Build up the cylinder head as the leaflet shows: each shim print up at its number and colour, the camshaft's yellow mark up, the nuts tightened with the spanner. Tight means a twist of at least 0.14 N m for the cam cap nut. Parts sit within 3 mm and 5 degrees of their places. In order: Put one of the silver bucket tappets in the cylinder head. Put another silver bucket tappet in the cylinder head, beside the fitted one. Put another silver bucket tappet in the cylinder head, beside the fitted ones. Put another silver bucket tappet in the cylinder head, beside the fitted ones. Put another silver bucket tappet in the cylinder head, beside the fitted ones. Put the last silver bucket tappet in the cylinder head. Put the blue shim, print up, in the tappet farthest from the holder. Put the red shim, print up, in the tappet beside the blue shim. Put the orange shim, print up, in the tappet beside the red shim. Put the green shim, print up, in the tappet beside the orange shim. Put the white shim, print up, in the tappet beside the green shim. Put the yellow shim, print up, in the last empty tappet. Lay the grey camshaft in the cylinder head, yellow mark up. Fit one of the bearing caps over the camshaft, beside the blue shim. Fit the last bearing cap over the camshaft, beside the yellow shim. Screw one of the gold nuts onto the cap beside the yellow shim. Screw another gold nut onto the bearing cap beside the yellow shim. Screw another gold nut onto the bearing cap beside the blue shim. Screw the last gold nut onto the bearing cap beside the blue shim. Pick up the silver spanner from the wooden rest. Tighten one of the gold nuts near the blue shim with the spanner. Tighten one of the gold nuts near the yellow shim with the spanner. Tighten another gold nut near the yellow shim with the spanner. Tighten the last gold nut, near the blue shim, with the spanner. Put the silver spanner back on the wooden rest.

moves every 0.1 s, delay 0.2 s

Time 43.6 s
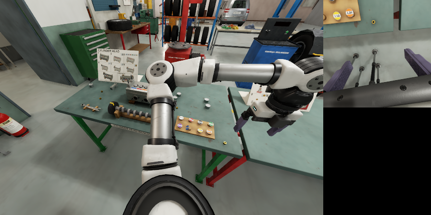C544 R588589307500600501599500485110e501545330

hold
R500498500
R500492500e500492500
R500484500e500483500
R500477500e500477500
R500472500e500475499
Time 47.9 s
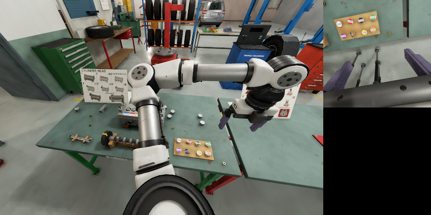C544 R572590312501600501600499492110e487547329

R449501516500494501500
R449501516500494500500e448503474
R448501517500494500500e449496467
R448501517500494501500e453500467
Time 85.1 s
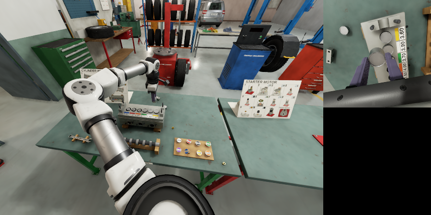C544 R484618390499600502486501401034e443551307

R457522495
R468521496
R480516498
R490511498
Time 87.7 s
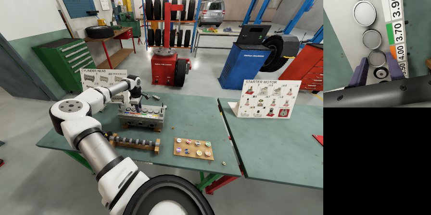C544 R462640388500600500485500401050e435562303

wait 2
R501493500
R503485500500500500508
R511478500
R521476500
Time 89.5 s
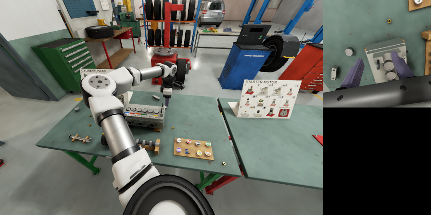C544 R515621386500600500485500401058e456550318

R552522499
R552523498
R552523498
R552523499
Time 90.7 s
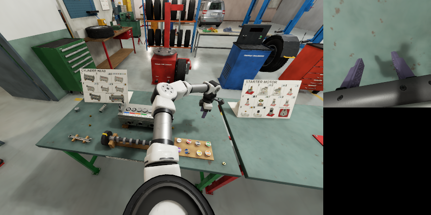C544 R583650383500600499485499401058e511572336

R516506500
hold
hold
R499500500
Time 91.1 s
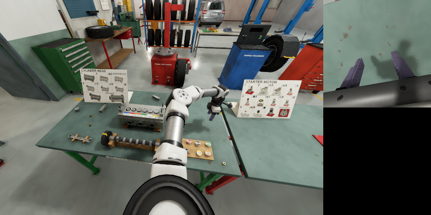C544 R594655383500600500485500401058e519575335

hold
B500502500
B501506500
B503511500
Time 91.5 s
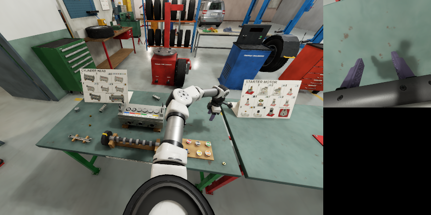C544 R593655383500600500485500401058e518575335

B505516500
B506521500
B507525500
B508529501
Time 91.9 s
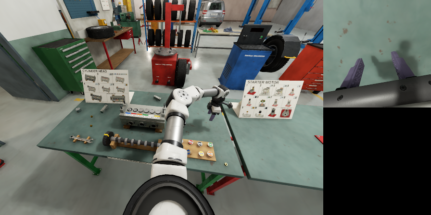C544 R593655383500600500485500401058e518575335

B509532501
B510536500
B510538500
B511541500
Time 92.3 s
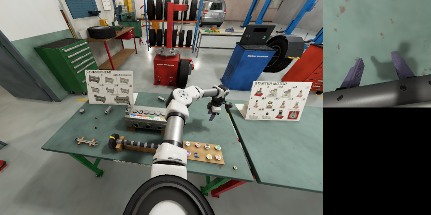C544 R593655383500600500485500401058e517575336

B512542500
B512544500
B512545501
B512546501
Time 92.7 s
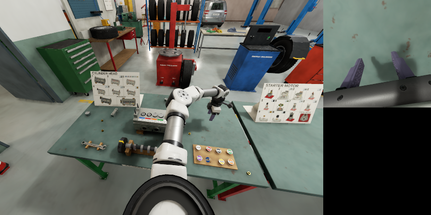C544 R593655383500600500485500401058e516575336

B513545500
B513545500
B512543500
B511542500
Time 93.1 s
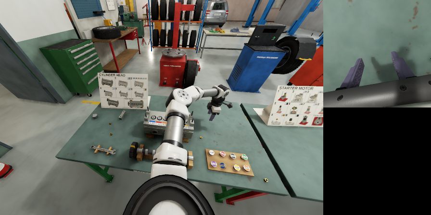C544 R594655383500600500485500401058e516575336

B511540500
B510537500
B509534501
B508531501
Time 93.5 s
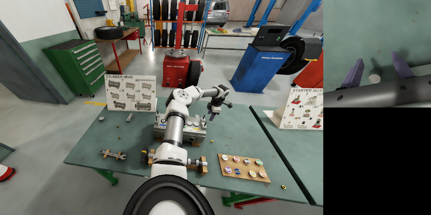C544 R593655383500600500485500401058e517575336

B508527500
B507523500
B505519500
B504514500
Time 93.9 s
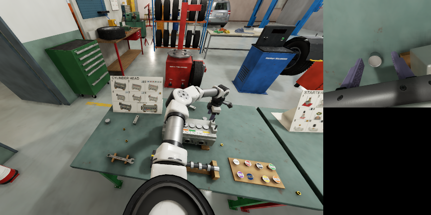C544 R594655383500600500485500401058e518575336

B503509500
B501504500
hold
hold
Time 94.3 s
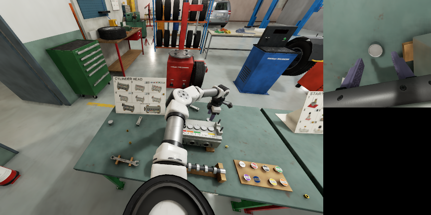C544 R594655383500600500485500401058e519575335

hold
hold
R501504501500500500491
R502509501
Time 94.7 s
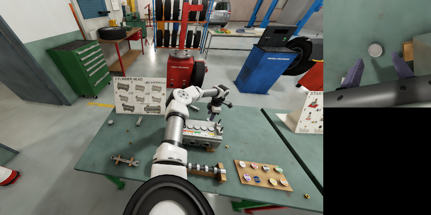C544 R593655383500600500485500401058e519575335

R502513501
R502515501
R502515501
R502514501
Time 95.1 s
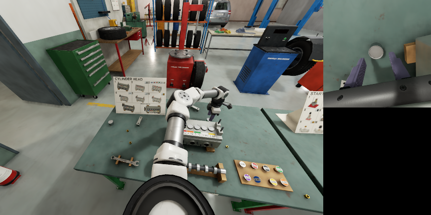C544 R594659383500600500485500401049e520578335

R501511501
R500508500
hold
hold
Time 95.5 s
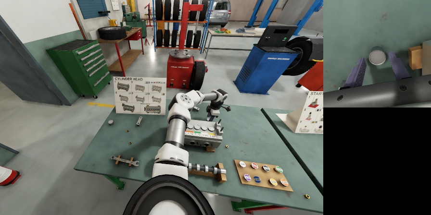C544 R595664383500600500485500401049e522581335

hold
R500500500500499500460
R500500500500499500460
R500500500500500500460
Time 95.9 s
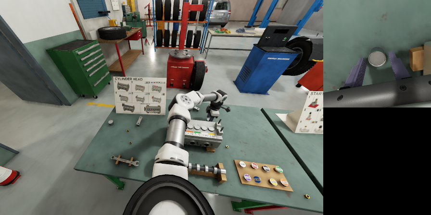C544 R595665383500600500485500401049e522581335

hold
hold
R500500500500500500460
hold
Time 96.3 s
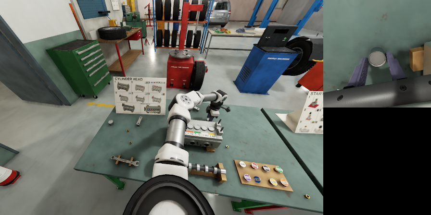C544 R595665383500600500485500401034e522581335

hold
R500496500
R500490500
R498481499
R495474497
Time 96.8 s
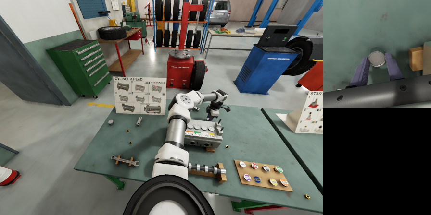C544 R595663383500600500485500401034e521580335

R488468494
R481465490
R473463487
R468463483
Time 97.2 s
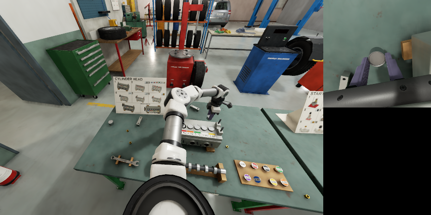C544 R590651381500600501485501401034e513571336

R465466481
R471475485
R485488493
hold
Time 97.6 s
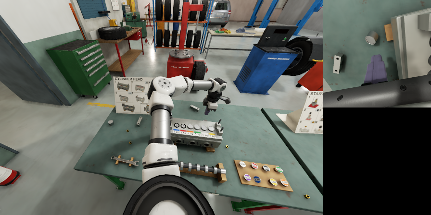C544 R578638375500600501485501401000e500562335

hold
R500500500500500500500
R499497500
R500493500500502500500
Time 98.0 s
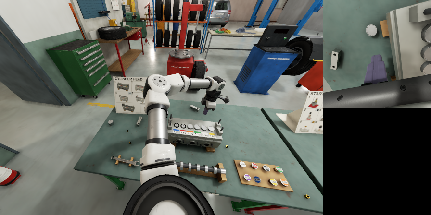C544 R576636374500600500485500401000e496559334

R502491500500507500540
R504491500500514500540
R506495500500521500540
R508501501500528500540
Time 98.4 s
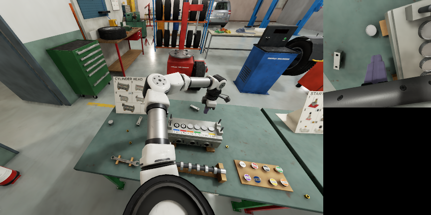C544 R577633374500600500475500403000e496558334

R509506501500533500540
R509508500500536500540
R509509500500536500530
R510511500501536500500
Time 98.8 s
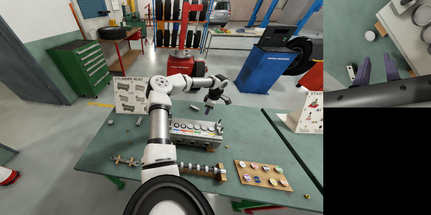C544 R580634374500600500441500419035e498560334

R510515500501536500500
R510518501500536500500
R509521501500535500500
R508522500500534500500
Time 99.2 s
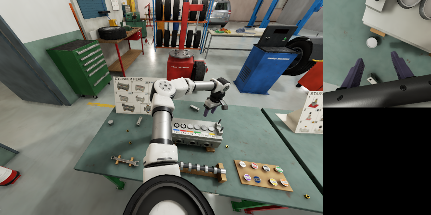C544 R584640374500600500406500466057e503567336

R508523500500530500500
R507525500501523500500
R504526500501515500500
R502523500500507500500
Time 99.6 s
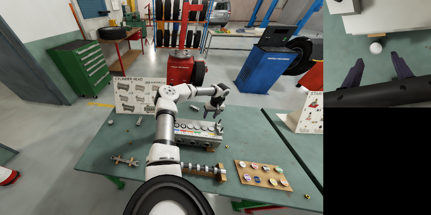C544 R587649374500600500400500505057e506572336

R500517500500502499500
R500508500
R499502500500500500500
hold
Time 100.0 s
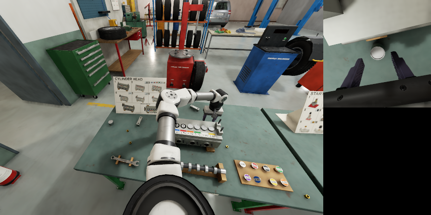C544 R588657374500600500401500515057e507577336

hold
R500505500500500500492
R500510500
R500514500
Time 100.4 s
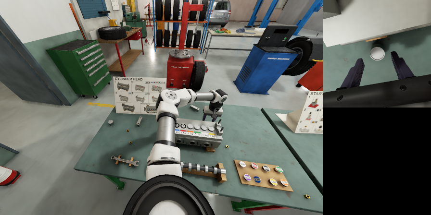C544 R588657374500600500401500515057e507577337

R500514501
R500513500
R500510500
hold
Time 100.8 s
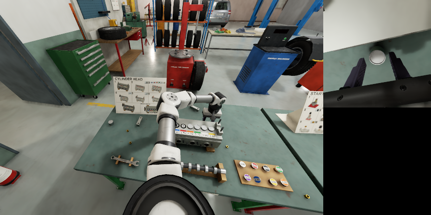C544 R588663375500600500401500515049e508580337

R500501500
hold
hold
R500500500500500501460
R500500500500500501460
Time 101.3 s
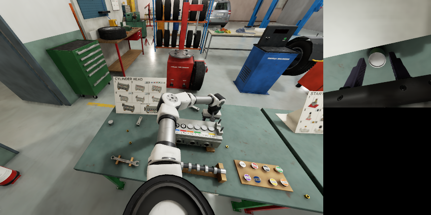C544 R588665374500600500401500515049e508581337

R500500500500500500460
hold
hold
R500500500500500500466
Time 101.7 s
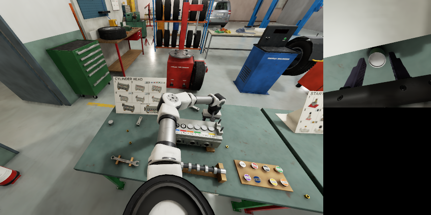C544 R588665375500600500401500515041e509581336

R500499500
R500493500
R500486500
R500477500
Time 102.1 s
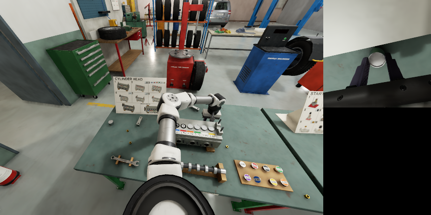C544 R588665374500600500401500515034e509581336

R500471500
R500468500
R498466499500501500500
R493465497500506500500
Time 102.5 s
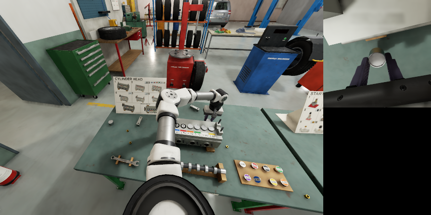C544 R588655375500600501401500515034e508577336

R486465494499512500500
R478465490499519500500
R471467488500525500500
R465473485500530500500
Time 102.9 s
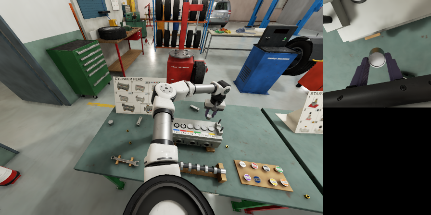C544 R582638372500600500405500531034e500566336

R461480484499533500500
R459487483499535501500
R459492483499535501500
R459496482500536500500
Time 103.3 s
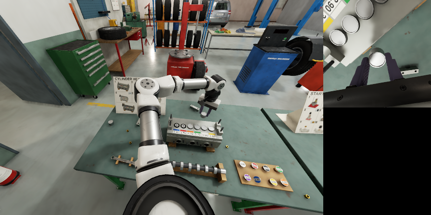C544 R569630367500600501424500565034e487562333

R458497482499536500500
R458498482499536500500
R459500483499535500500
R463504485500531500500
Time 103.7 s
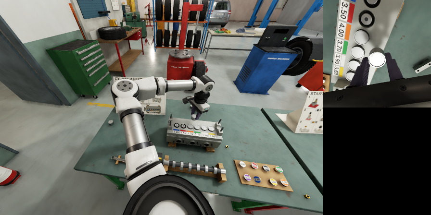C544 R552628360500600501466499594034e469560328

R469507487500526500500
R479509491500518500500
R488509495499511500500
R495506498
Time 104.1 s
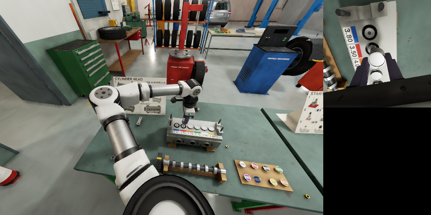C544 R536630354501600501510499599034e452562319

hold
hold
hold
R503504498501500501500
R505507496
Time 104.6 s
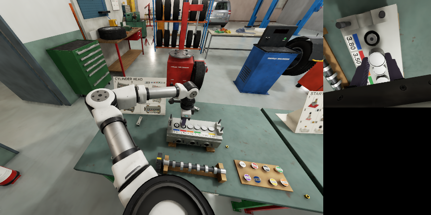C544 R535632353500600500514500599034e451563318

R505507496
R502505498
R500506499
R500507500
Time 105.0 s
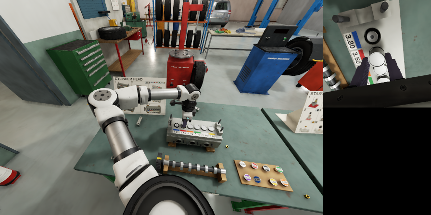C544 R537634352500600501514499599034e452564319

R500508500
R500509500
R500508500
R500507500
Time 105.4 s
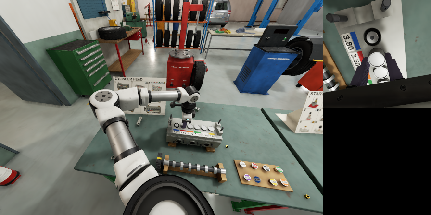C544 R537638352500600501514499599034e452566320

hold
hold
R500501500500501500516
hold
hold
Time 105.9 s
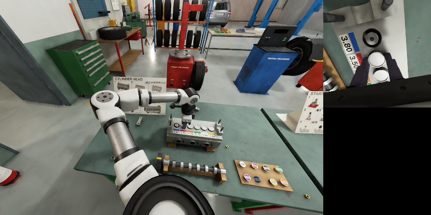C544 R537639352500600501514499599034e452567320

hold
hold
hold
hold
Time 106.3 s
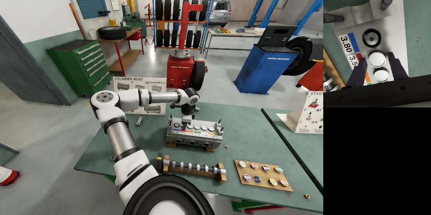C544 R537639352500600501515499599050e452567320

hold
R498493501
R495484501500500500507
R487474503
R480467504
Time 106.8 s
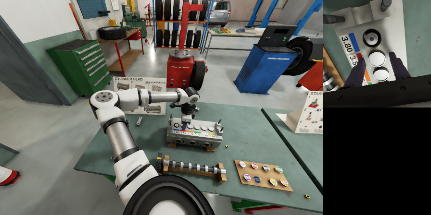C544 R536636352500600501515499599050e451565319

R470464506
R463466507
R457476509
R453486509
